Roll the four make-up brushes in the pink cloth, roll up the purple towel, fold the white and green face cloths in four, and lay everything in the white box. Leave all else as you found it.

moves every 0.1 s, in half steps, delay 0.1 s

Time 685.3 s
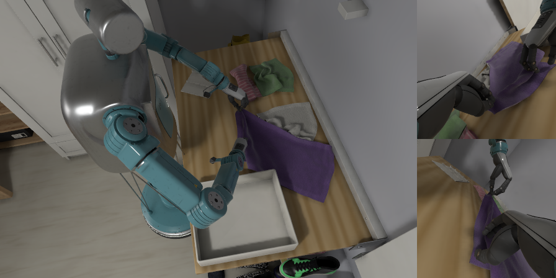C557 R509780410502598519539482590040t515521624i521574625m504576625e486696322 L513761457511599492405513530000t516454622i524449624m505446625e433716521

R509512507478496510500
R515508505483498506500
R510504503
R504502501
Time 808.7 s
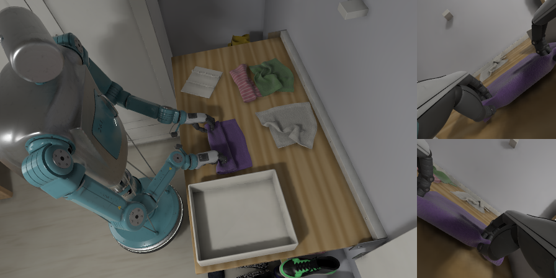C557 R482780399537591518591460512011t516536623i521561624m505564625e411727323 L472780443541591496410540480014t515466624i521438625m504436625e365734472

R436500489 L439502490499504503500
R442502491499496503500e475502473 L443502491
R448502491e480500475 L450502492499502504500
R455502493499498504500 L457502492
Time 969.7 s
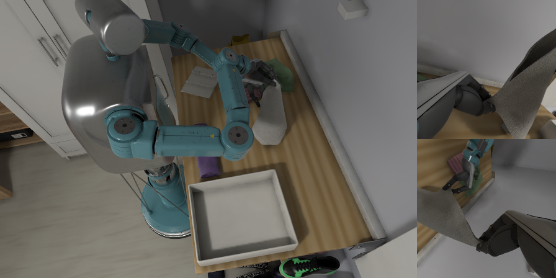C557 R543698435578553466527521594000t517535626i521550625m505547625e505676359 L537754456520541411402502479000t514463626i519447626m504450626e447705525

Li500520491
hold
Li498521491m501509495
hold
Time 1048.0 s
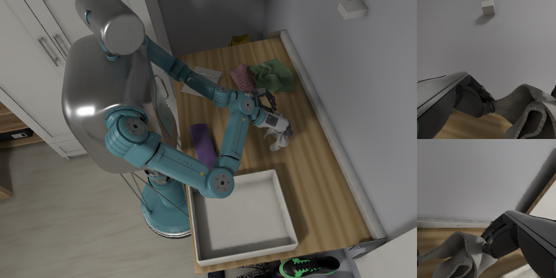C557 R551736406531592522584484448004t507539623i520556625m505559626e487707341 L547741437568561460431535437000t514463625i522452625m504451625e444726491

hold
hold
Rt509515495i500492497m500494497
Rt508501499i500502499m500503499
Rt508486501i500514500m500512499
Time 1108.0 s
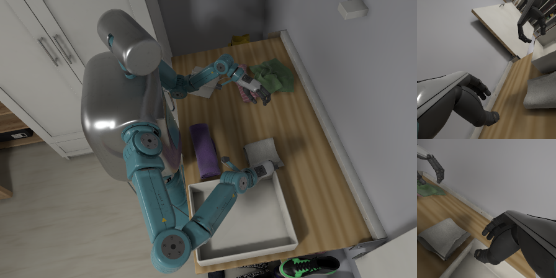C557 R528746369505594534594484530035t515522624i521572625m504572625e460687288 L535740446542587473433550555040t515481624i521426625m504425625e443750488

L512442462478528461500e507494519
L514436469473522461500e507494521
L517432481471516461500e507492521
L520428495468508463500e508490523
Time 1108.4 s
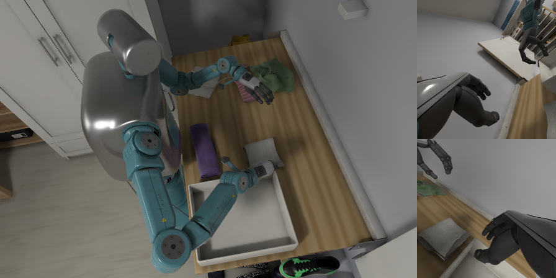C557 R528746369505594534594484530035t515522624i521572625m504572625e460687288 L539727438557567452460573555040t515481624i521426625m504425625e445748492

L525426510466500463500e509490524
L533430526463490467500e509490524
L542436547463482473500e508490523
L549446565464474481500e508488523
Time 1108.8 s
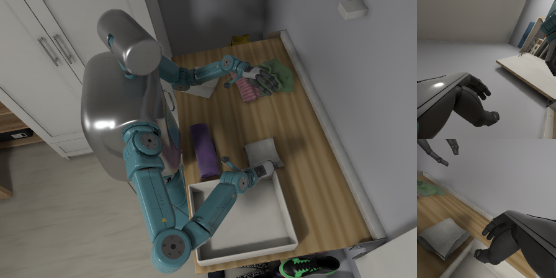C557 R528746369505594534594484530035t515522624i521572625m504572625e460687288 L547709443573534441481593531040t515481624i521426625m504425625e447746498

L556462580466466489500e509488524
L562480590470458498500e508488523
L565496593473456508500e513486519
L566504578476456515500e520484510
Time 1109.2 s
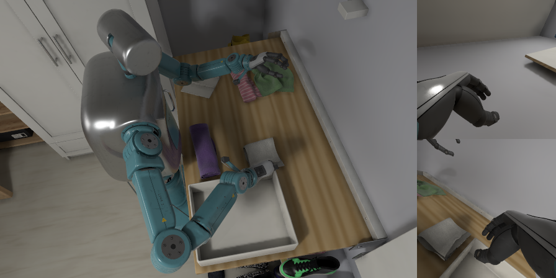C557 R528746369505594534594484530035t515522624i521572625m504572625e460687288 L558704459587521455480598507040t515481624i521426625m504425625e449743503

L564514555483458523500e529482503
L561526533488464532500e535480496
L552546515496470542500e535478496
L542562504502478548500e533476497
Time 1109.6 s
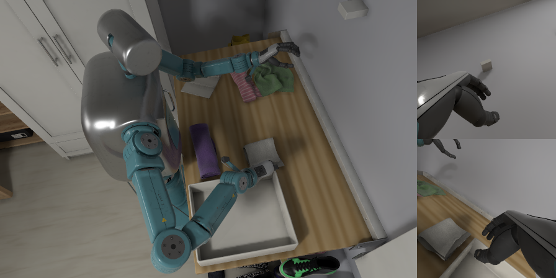C557 R528746369505594534594484530035t515522624i521572625m504572625e460687288 L571709471591534477463592488040t515481624i521426625m504425625e456739503

L529576503508484552500e530476500
L516584509509490556500e525478504
L504586516512496557500e520478510
L493582517511500555500e517478513
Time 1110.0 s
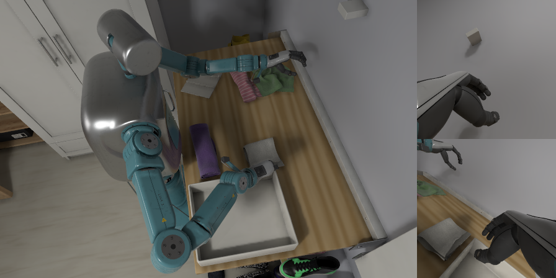C557 R528746369505594534594484530035t515522624i521572625m504572625e460687288 L576726473574566488433573487040t515481624i521426625m504425625e461734503

L483574512513506553500e515480512
L475566507511510549500e514482510
L471556502510514545500e512482510
L468548499508514540500e512484509
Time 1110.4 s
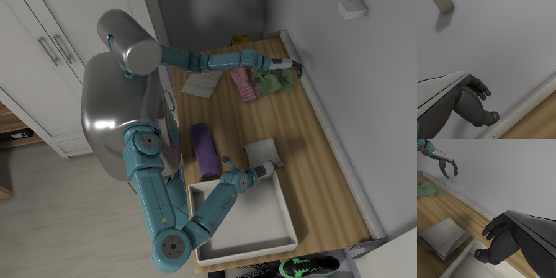C557 R528746369505594534594484530035t515522624i521572625m504572625e460687288 L570744475541591492409541498040t515481624i521426625m504425625e464730505

L467536497506516534500e509486507
L469530496504516530500
L473522497504514524500
L479516495502512518500
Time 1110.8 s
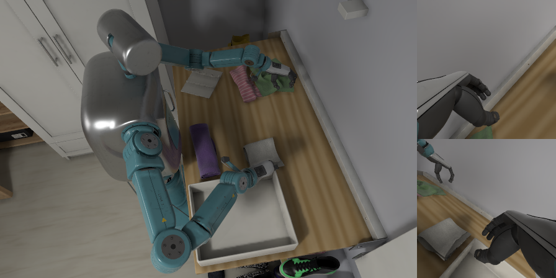C557 R528746369506594534594484530035t515522624i521572625m504572625e460687288 L563750474521597493403522508040t515481624i521426625m504425625e465728507

L484510497502508512500
L491506499501504508500
hold
L499500498
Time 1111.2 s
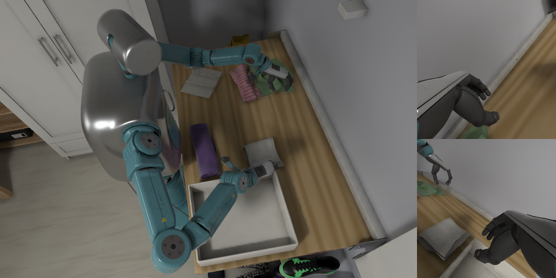C557 R528746369505594534594484530035t515522624i521572625m504572625e460687288 L560752474513599493402514514040t515481624i521426625m504425625e466727508

hold
hold
hold
R507500513498502501500t500499500m500501500
R516502526496504499500t500498500i500501500m500502500
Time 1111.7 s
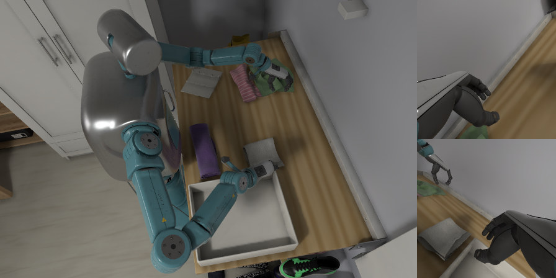C557 R529746370506594534594484529035t515522624i521572625m504572625e461688289 L560752474513599493402514513040t515481624i521426625m504425625e466727507

R526504544493506498500
R535508556491508499500i500502500
R537508563491510499500
R537506563491510499500t500499500m500501500
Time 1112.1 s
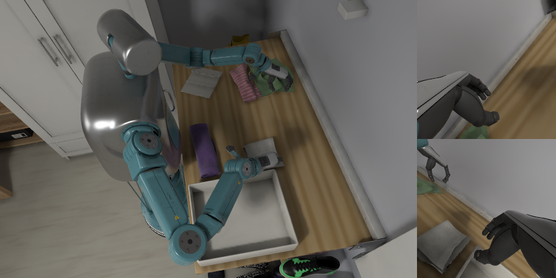C557 R535747380508596528596485525038t515520624i521573625m504573625e473697296 L560752474513599493402514513040t515481624i521426625m504425625e466727507

R537506561491510499500
R537508561491508499500
R537508563491508499500
R537510563491508499500
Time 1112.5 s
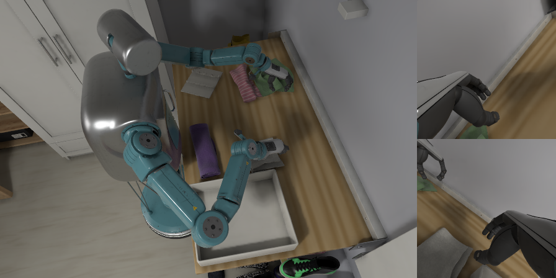C557 R544749394510597521597486519039t515520624i521574625m504574625e486706309 L560752474513599493402514513040t515481624i521426625m504425625e466727507

R537510561492510501500e554520574
R537510561492510501500e550514575
R537510561492508501500
R535512562491508499500
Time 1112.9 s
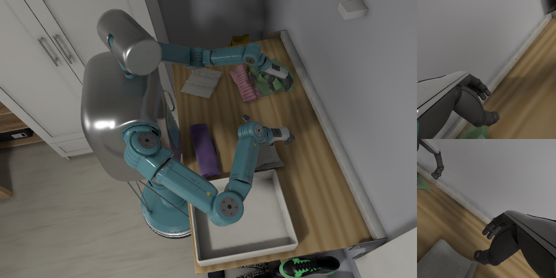C557 R551751407510598514598488514039t515520624i521574625m504574625e496710325 L560752474513599493402514513040t515481624i521426625m504425625e466727507

R535512562491508499500
R535512562494508500500
R537512561494508500500
R535514557494508500500
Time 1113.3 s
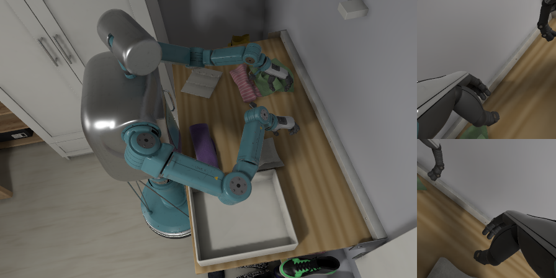C557 R559754419510599508599489508039t515520624i521574625m504574625e502712342 L560752474513599493402514513040t515481624i521426625m504425625e466727507

R530512549496506499500
R521508535496506501500
R509504520
hold
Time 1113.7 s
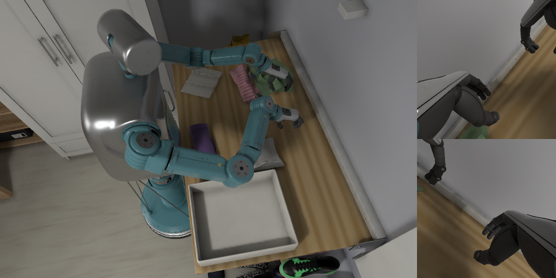C557 R562756426509599505599490505039t515520624i521574625m504574625e504712354 L560752474513599493402514513040t515481624i521426625m504425625e466727507

R500500500
hold
hold
B500504504
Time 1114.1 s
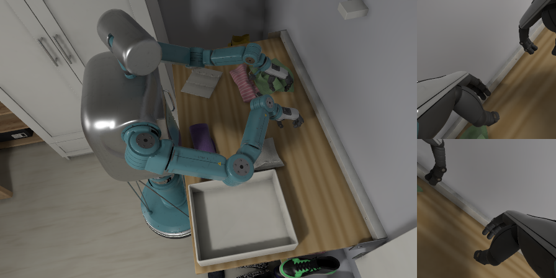C557 R562756426510599506599490505039t515520624i521574625m504574625e504712354 L560752474513599493402514513040t515481624i521426625m504425625e466727507

B501516517
B501531534
B501544548
B501552556
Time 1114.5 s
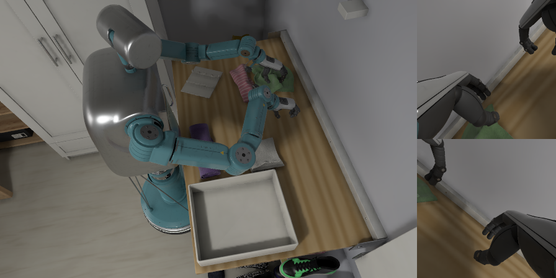C557 R558756458509599507598490517039t515520624i521574625m504574625e508712374 L550752505513599494401514502040t515481624i521426625m504425625e455727524

R498500501499500498500 B501552556
B500546550
B500535538
L501498496 B500519521
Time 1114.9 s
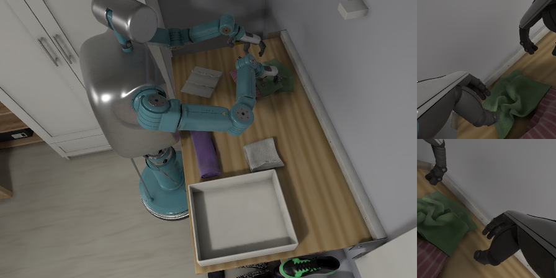C557 R547756494509599507595489529039t515520624i521574625m504574625e509712410 L534752540514599496402514489040t515481624i521426625m504425625e434727550

hold
hold
hold
R499498503
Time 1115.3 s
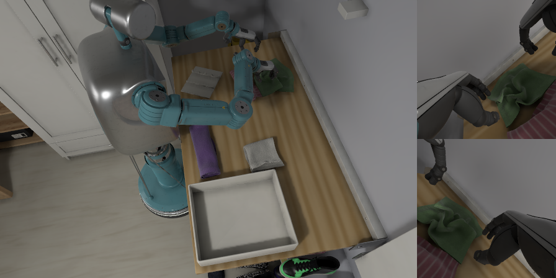C557 R547756496509599508595489530039t515520624i521574625m504574625e508712411 L533752542514599496402514489040t515481624i521426625m504425625e433727551

hold
hold
hold
R501508504 L503510503m500501500
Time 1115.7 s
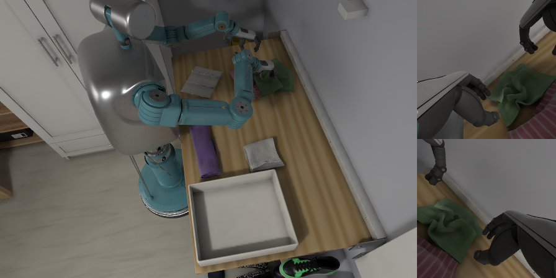C557 R547756496509599508595489530039t515520624i521574625m504574625e508712411 L533752542514599496402514488040t515481624i521426625m504425625e433727551

R505516507501500502500t500501500 L508520506499500503500t500499500i500501500m500502500
R508528512499500504500t501505500i500498500m500499500 L515534505498498505500t500496500i500502500m500501500
R511534513500502506500t500501500m500498500 L519540506498498505500t500498500i500501500m500501500
R511538513500502506500t500503500m500499500 L518546508498498505500t500496500i500502500m500501500
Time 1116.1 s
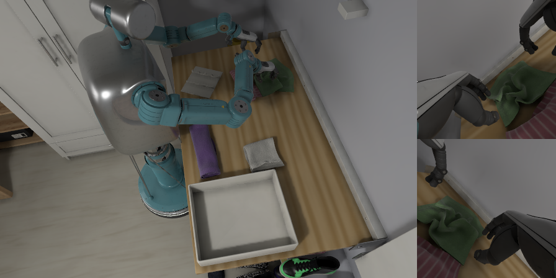C557 R548761498506600508595492530035t515523624i521572625m504573625e507713414 L535758543511599495401511487036t515478624i521428625m504427625e435727549

R511538513t500499500m500499500 L518548508500500506500t500501500i499500500
R510540516501500504500t500499500 L515548507500500506500t500501500
R509542514499500504500 L517546507499500504500i500499500
R509542514499500504500 L517548507498500505500
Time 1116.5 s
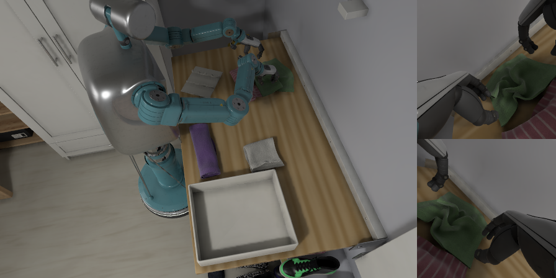C557 R550769501502600508596495529036t515522624i521572625m504573625e505716419 L539768545507600494401506487036t515479624i521428625m504428625e439725545

R509544514 L517548505498500507500
R508546510501500502500 L510548505
R504544505 L505548502501500502500
R501538502 L501540502
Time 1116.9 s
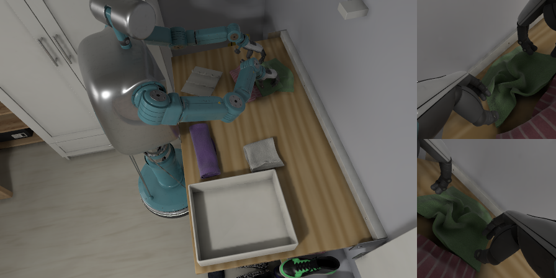C557 R552778503501600508596497529036t515522624i521572625m504573625e502718424 L541778546504600493401503487036t515479624i521427625m504428625e444723541

R500528500 L500528500
R500516500500500500500 L500516500
L500506500
hold
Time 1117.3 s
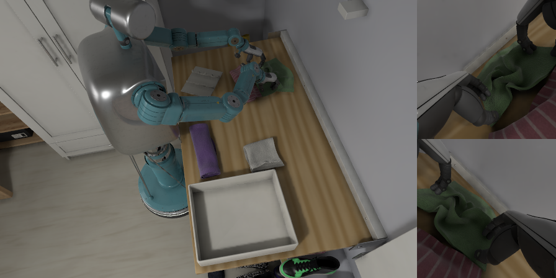C557 R552782503501600508596497529036t515522624i521572625m504573625e500719425 L541782546504600493401503487036t515479624i521427625m504428625e444724539

hold
L500500500
R500502500 L500502500
R500504500 L500506500
R500506500 L500508500
L500508500
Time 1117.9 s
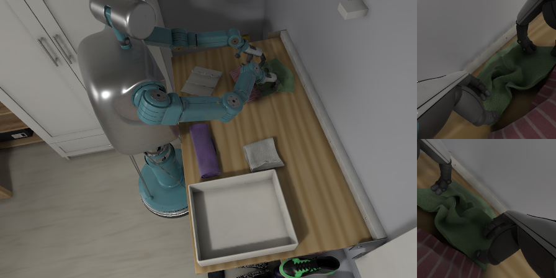C557 R552783503501600508596497529036t515521624i521572625m504573625e500720426 L541783546504600494401503487036t515479624i521427625m504428625e445724539

R500506500 L500508500
Rm500500501 L500508500
R500506500
R500508500 L499508498t500499500
L499510498
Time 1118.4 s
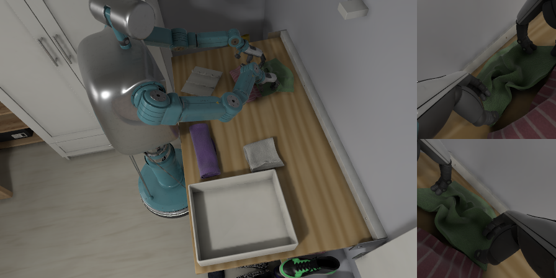C557 R552783503501600508596497529036t515521624i521572625m504572625e500720426 L541783545504600494401503487036t515479624i521428625m504428625e445723539

Rm501500501 Lm500499500
hold
Li500500501
R498508501 Lm499499501
hold
Rm500501500 Lt501499500
Rt501500500 Li500499500
hold
Lt501498500m500499500
Lm501499500
Rt500502500i500498500m500498501 Lt501497500i500501499m501501500
R501508502t500506499i500497499m500499500 L500508500t501495500i500504499m500502500
Rt501513497i500492498m500496499 L500510500500500500500t501490498i500508498m500504499
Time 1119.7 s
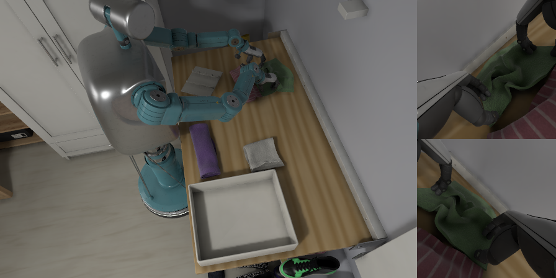C557 R552783503501600508596497529033t515523624i521570625m504572625e500720426 L541783545504600494401503487034t515478624i521430625m504428625e445723539

Rt502520495i499488497m500494498 L502510499t502484496i500511497m500506498
R502508499 L500508500499500498500t502482495i500512497m500507498
R502508499i500493499m500495500 L502508499
Rt500505499i500496500m500495500 Lt500492498i500506499m500504500
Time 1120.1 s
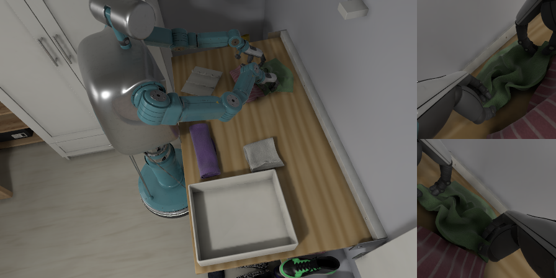C557 R552783504501600508596497529007t517541620i520559622m504567623e500720427 L542784546505600494401504487007t517461620i521442622m504435623e445724538

R502508499t500504499i500496499 L500506500501500497500t500495499m500503500
Rt500505499i500495499m500496500 L500508500t500495499i499505499m500503500
Rm500496500 Lt500494499m500503500
Rt500504500i500496500m500497501 Lt500496500i500504500
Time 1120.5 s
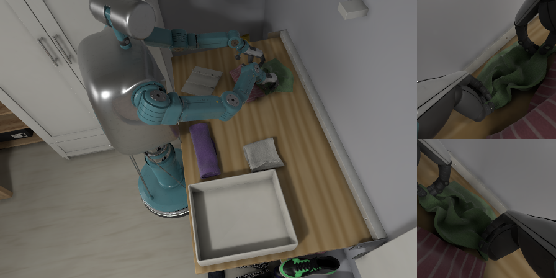C557 R553783504501600508596496529005t517541621i521558623m504563623e500720427 L542784546507600494401506487004t516459621i520443623m504439623e445724538

Rt499502500i500497500 L500510500t500499500i500503500m500501501
Rt499500501i500499500 Lt500501501i500502501
R499510498t499498501i500499500m500499501 Lt499503501i500501501m500500501
Rt499497501i500501500 Lt499504502i500499501
Rt499496501 Lt499504502
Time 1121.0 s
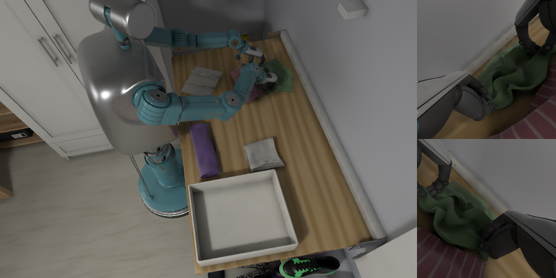C557 R553783504501600508596496529007t517539622i521559624m504562624e500719427 L542784546507600494401506487005t516462622i521443624m504440624e445724538

R497510499499500503500t499496501m500500501 Lt499504502
Rt499496501i500502501 Lt499505502i500498501
L496512499m500499502
Rt499497501
Rm500501501
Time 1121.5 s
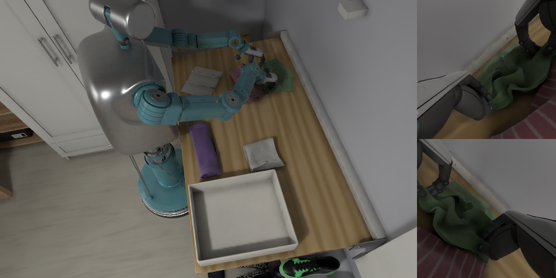C557 R553783504501600508595497530012t515534624i521561625m504562624e500719427 L542783546507600494401506487006t516462623i521442625m504440625e445724538

hold
Rt500502500i500499500m500499501
R497508499500500500500t501507498i500495499m500498500 L496510499500500500500
R497508497501500497500t501514495i500491497m500495499 L496510499499500498500t499500501i500503500m500504500
R497506497501500496500t502519492i499488495m500493498 L496508499499498496500
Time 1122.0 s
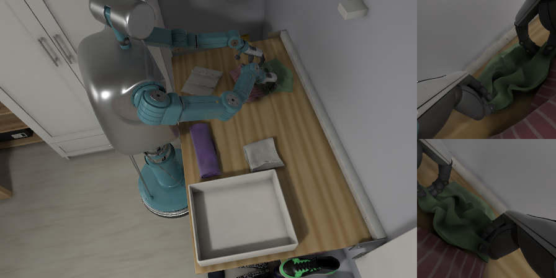C557 R552783504503600508595495530005t516539622i521557624m504561624e500720426 L542783546508599494401508487006t516463623i521442625m504441625e444725539

Lt499499501i500504500m500505500
R502504499500502500500 L496508501500500500500t500498501i500504500m500505500
Rt502515494 Lt500498501i500505500m500505500
Ri500490496m500496499 Lt500496500i500506499m500506499
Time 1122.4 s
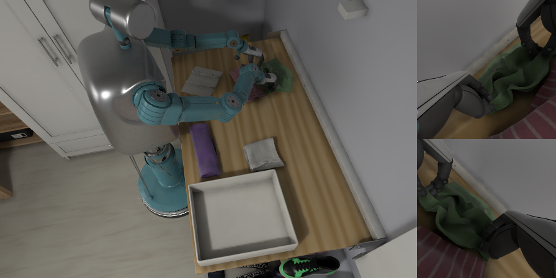C557 R552783504504600508595494529002t516540622i520557624m504558623e499720426 L542783545510599494401509487003t515462625i521444626m504445626e443726539

R502502499500500500500t502516494 L496508501t500498500i500508499m500507499
Ri500489496 Lt500494498i500507498m500504498
R502504499m500495499 Lt501484494i499513495m501507496
Lt502474490i498518492m501509495
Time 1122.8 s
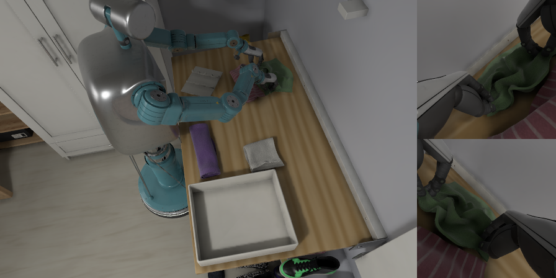C557 R552783504504600508595494529002t516541622i521557624m504558624e500720426 L542783546510599494401509487001t515462625i521446626m504446626e443726539

Rt502517493 Lt503473489i498519492m501511495
Ri499488496m500495498
Lt504474489
hold
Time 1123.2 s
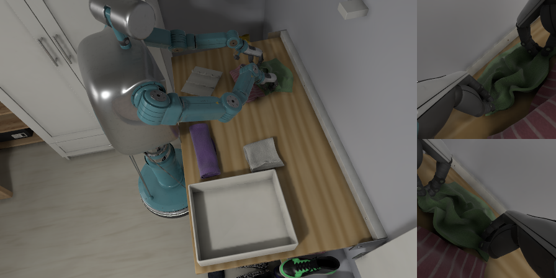C557 R552783504504600508595494529002t516540622i520556624m504557624e500720426 L542783546510599494401509487000t516462625i522446626m504446626e443726539

Ri500487495m500495498 L497508499
R499496498t502518493 L497502499
R499488496 L496494499
R501480496m501494498 L496484501
R501472497 L496474501
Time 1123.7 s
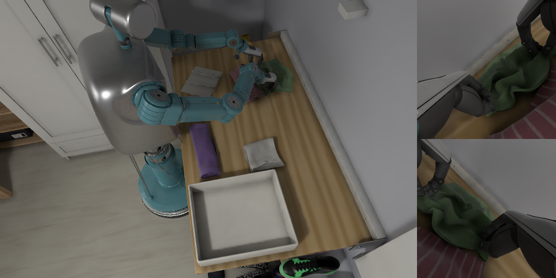C557 R552781503504600508595494529002t516541623i521557625m504558624e500720424 L541781546509599494401508487000t516462625i522446626m504446626e442726540

R499468498 L496468501
R499468498t502519492 L496468501
R499470498 L498468501
R499472498 L499472503
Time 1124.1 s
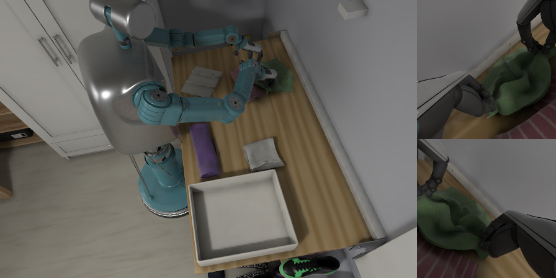C557 R552775503504600508595494529001t516541623i521557625m505557624e502718422 L541775546509599494401509487000t516462625i522446626m504446626e440726543

R499482498 L499484503
hold
hold
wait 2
L501500497
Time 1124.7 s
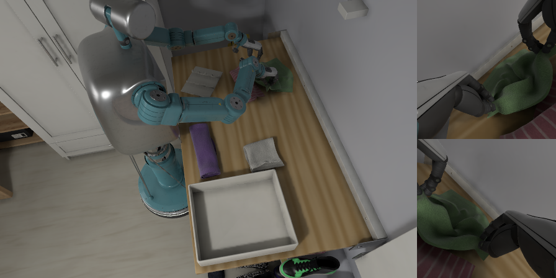C557 R552772503504600508595494529001t516541623i521557625m505557624e503718422 L541773546509599494401508487000t516462625i522446626m504446626e440726543

hold
hold
hold
R501496491 L502494493501500497500
R501488480501500497500 L503488486
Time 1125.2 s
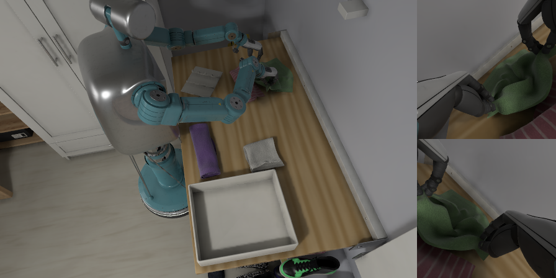C557 R552772501504600508595494529001t516541623i521557625m505557624e503718421 L541772545510599495401510487000t516462625i522446626m504446627e440726543

R503480467501500496500 L503482478501498497500
R505476460501500496500 L505474473503498497500
R506472457501500496500e515490452 L506472468502498495500
R505470460500500494500e514488455 L506470470502498495500
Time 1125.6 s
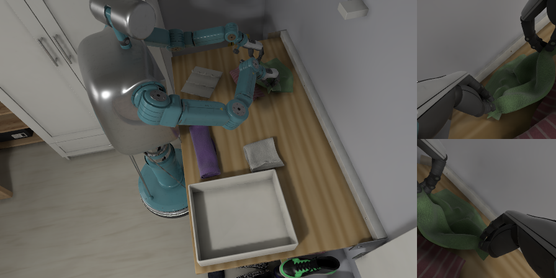C557 R553766493508599509595490529001t516541623i521557625m505557625e506717412 L542767539513599496402513486000t516462625i522446626m504446627e440727542

R505470460500502494500e512490457 L504468471502498495500
R505470462500502494500m500493497 L504466471502498495500
R505466462500500494500 L504466471501498496500
R504464464500498494500 L507464472500498494500
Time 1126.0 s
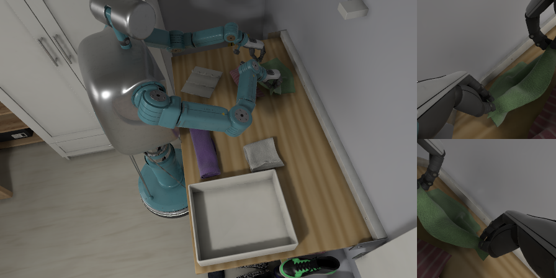C557 R554760487512599509595486528001t516541623i521557625m505557625e508715403 L543760534516599498402516485000t516462625i522446626m504446627e440728541

R504464464500500494500 L505464473502498493500
R505464466500500494500 L505464473502498493500
R503462467502500493500 L506464475502498493500
R503462467502498493500 L506460475502498493500
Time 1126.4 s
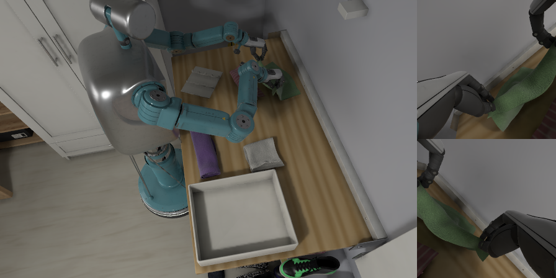C557 R555753479517598510594481529001t516541623i521557625m505557625e509713395 L545753529521598499404521483000t516462625i522446626m504446627e441728539

R503462467502498493500i499486494 L505460473502498493500
R504460469502500493500 L505460473502498493500
R504460469502500493500 L503460473504498492500
R504460469502500493500e502478465 L503460473504498492500
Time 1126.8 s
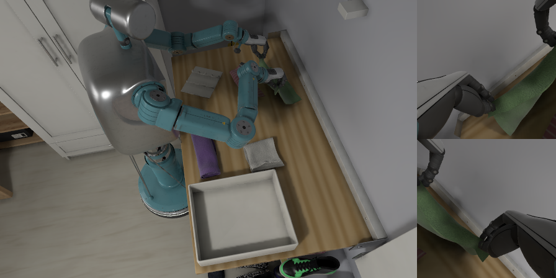C557 R556743472523597511592475529001t516541623i522557625m505557625e509710388 L546743523527596502405527482000t516462625i522446626m504446627e443727537

R503460467502500493500 L503460473504498492500
R502460470502500493500 L503460473502498493500
R502460470502500493500 L501460474502498493500
R500460470504500492500 L501460474503498490500
